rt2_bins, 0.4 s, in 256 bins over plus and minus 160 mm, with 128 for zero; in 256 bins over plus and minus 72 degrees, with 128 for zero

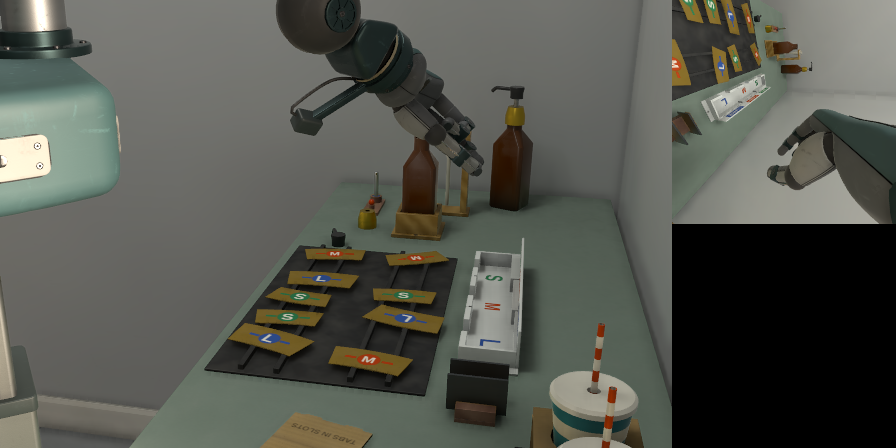R 1 584 309, 45 55 -71, -78 63 -1, 10, tips 15 29 124, 15 65 125, 6 44 75. Base. Camera 690 98 526, -85 41 -33, 43 90 0

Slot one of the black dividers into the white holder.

0 128 128 99 128 128 128 228 128 128 128 128 128 128 128 128 128 128 128 128
